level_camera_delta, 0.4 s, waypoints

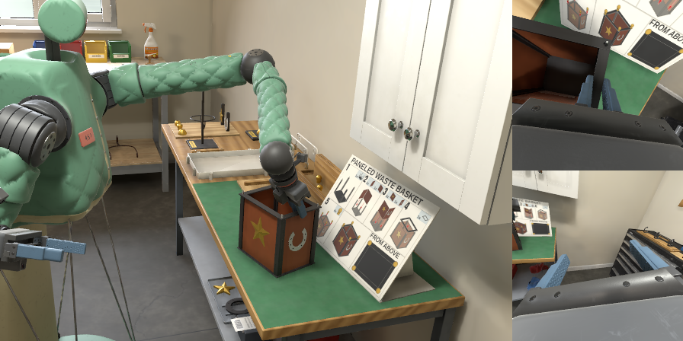R -313 506 823, 100 7 -5, -2 -42 -91, 110. L 155 650 1326, 38 87 32, 60 3 -80, 18. Camera 846, 2 37 93, 100 -5 0

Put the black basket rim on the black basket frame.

R500500500500500500500 L500503499502500501482
